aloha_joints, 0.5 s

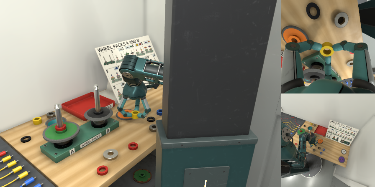R joints -71 -19 118 -40 -93 -100, 209 161 62, 0 0 -100, -98 22 0, 30, tips 0 -26 136, 19 11 136, -19 11 136. Torso joints 837. Base. Camera -628 198 541, 91 -6 -41, -7 -100 -1
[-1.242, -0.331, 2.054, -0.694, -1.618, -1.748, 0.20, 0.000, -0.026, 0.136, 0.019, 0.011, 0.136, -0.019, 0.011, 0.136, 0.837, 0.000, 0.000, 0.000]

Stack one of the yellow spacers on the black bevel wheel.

[-1.291, -0.243, 2.432, -0.674, -1.829, -2.236, 0.11, 0.000, -0.019, 0.132, 0.008, 0.004, 0.128, -0.008, 0.004, 0.129, 0.837, 0.000, 0.000, 0.000]
